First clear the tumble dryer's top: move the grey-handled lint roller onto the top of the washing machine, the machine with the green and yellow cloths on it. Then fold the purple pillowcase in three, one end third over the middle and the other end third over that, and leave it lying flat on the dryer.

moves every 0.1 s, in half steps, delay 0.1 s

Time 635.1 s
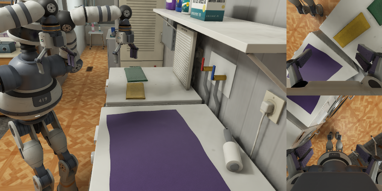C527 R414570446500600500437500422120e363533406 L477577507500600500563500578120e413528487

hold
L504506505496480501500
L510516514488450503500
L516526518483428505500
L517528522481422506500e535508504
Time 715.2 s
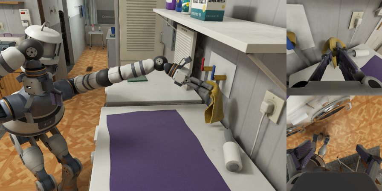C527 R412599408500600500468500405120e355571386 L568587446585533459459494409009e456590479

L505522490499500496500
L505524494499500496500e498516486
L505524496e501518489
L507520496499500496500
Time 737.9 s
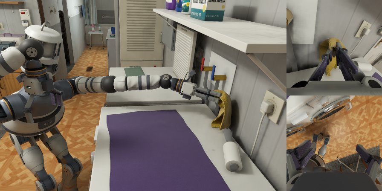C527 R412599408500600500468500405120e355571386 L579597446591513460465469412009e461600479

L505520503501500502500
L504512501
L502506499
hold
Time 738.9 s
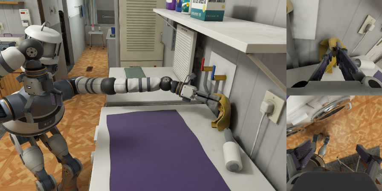C527 R412599408500600500468500405120e355571386 L579601447590515460466469411009e461601479

L478446525503498510500
L476452530503498510500
L471464536505498511500
L467476543506498513500e474470489
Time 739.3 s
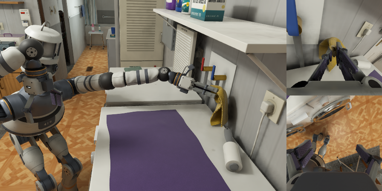C527 R412599408500600500468500405120e355571386 L576592451590521461469469410009e458594479

L463482544505496515500e473476487
L463488544505496515500
L471502536506496513500
L480516525
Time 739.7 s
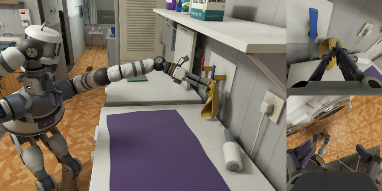C527 R412599408500600500468500405120e355571386 L569588460588530464473470409009e453588477

L493528506
L504534493500500500500
L513534481499500496500
L516530476496500495500
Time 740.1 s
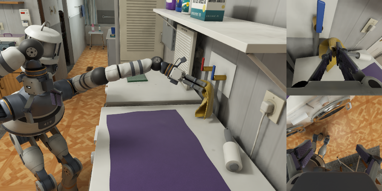C527 R412599409500600500468500405120e355571386 L567592462588533465474471408009e451588475

L517528474496502495500
L519526473498502494500
L522524475498502492500
L524520474496502493500
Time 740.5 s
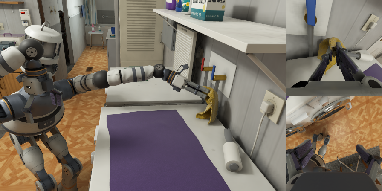C527 R412599409500600500468500405120e355571386 L570598457588529463472470409009e453592475

L524516474496502493500
L524510474496500493500e521526508
L524506476498500492500e524528512
L524500476497502490500
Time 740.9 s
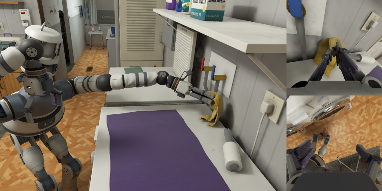C527 R412599408500600500468500405120e355571386 L575602452589524462470470410009e457597476

L525494478495502491500
L522488481495502491500
L520486484495502491500
L519486486495502491500
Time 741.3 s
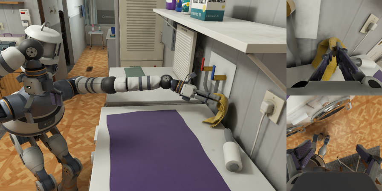C527 R412599408500600500468500405120e355571386 L580601447590518461468469410009e462601480

L516500491
L511512495
L509520495
L510520497
